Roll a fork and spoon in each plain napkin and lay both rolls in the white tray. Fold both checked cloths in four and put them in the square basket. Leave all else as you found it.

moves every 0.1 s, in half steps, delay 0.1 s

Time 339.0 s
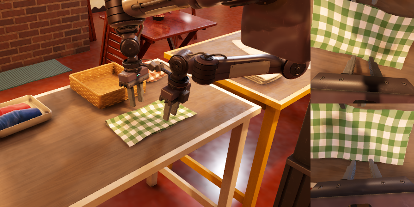C530 R518656500488599511562499578034e611600500 L489656521513599492438501421034e484554461

Re509502516 L502498500502500500500
R498502494500510500500 L510502504500510500500
R489506484498524502500 L518508507498524502500
R485508479498526502500e478494487 L518508509498526502500
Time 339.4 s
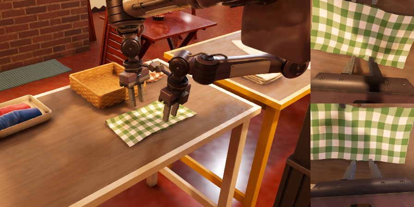C530 R518657499489599512566499575034e612600502 L490657521512599491434501425034e485554462

R490506486498520502500e484496493 L514506504498520500500
R496502492498512502500e490498494 L510502502500512500500
R500500496500504500500
hold
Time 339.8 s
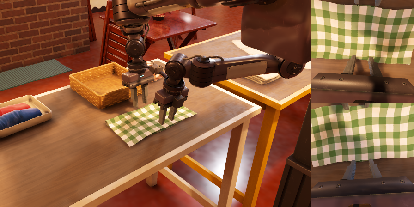C530 R515658496490599512576500565034e609599500 L492658522511599489425501434034e488554466

hold
R504500500
hold
Re502500504
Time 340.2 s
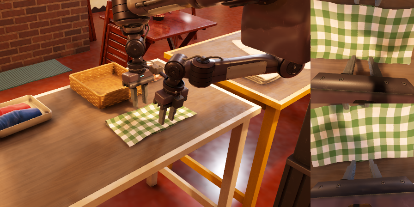C530 R515658496490599512575500566034e608599500 L492658522511599489425501434034e487554466

R502498500
R502502500 L504502500
R500508500 L502508500
R500514500e500500498 L500512500
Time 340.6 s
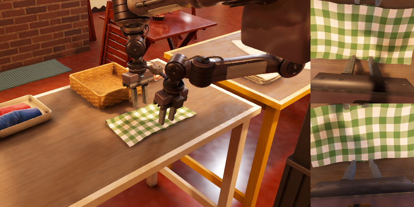C530 R515659496490599512575500566034e609599500 L493659523511599489425501434034e488554466

R500518500 L498518500500502500500
R500520502500502500500 L500520502
R498518500 L500516502
R500514500e498500500 L500514498
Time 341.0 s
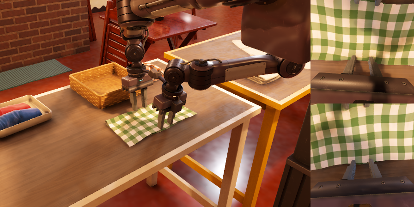C530 R515663497490599512576499565034e608599500 L492663523511599489424501435034e490556468

R502510500e500500506 L502512498
R502508500e500500504 L504508500
R502506500e498498502 L502504500
hold
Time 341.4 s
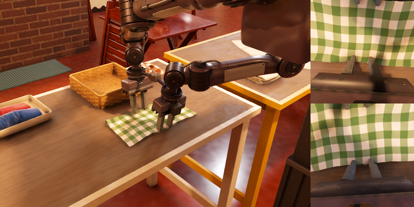C530 R514665496490599512576500565034e608599500 L492665523511599488424501435034e492558469

hold
hold
R504504500500500500497 L502502498500500500497
hold
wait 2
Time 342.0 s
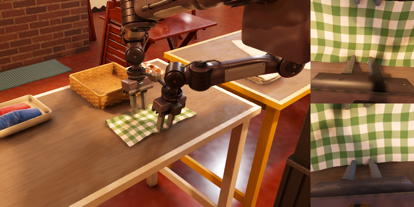C530 R514665496489599512576500565034e609599501 L492666523510599488424500435034e492557469

hold
R504506500500500500497
hold
hold
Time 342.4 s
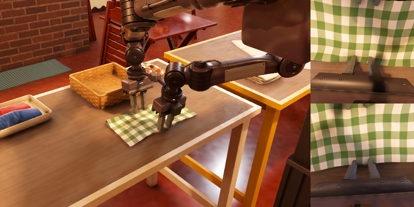C530 R514665496489599512576500565029e609599501 L492666523510599488424500435032e492557469

hold
hold
hold
R504504502500500498503
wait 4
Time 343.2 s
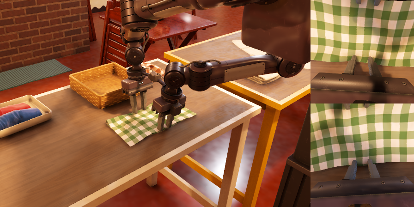C530 R514665496490599512576500565032e608599501 L492666523510599488424500435031e492557469

R504504500500500500497
hold
hold
hold
hold
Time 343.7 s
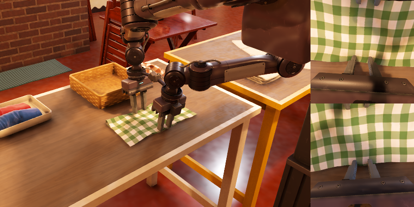C530 R514665496489599512576500565029e608599501 L492666523510599488424500435032e492557469

hold
hold
R504506500500500500503
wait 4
R504504502500500500497
hold
hold
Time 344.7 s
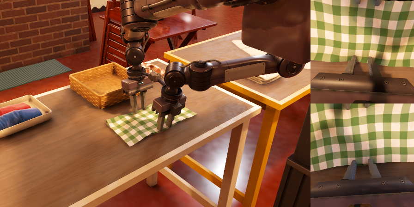C530 R514665496489599512576500565032e609599501 L492666523510599488424500435032e492557469

R504506500500500498509
hold
hold
hold
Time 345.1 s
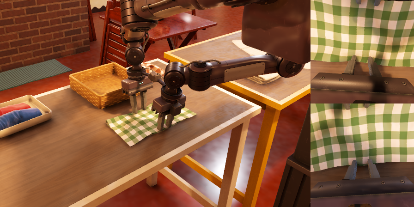C530 R514665496490599512576500565030e608599501 L492666523510599488424500435032e492557469

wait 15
R504504500500500500496 L502502500500500500496
hold
hold
hold
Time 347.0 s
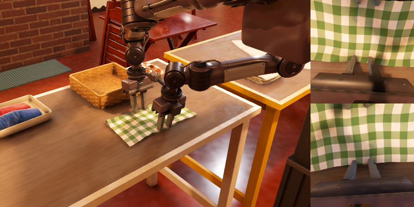C530 R514665496490599512576500565031e608599500 L492666523510599488424500435032e493558469

hold
L502502498500500500497
hold
hold
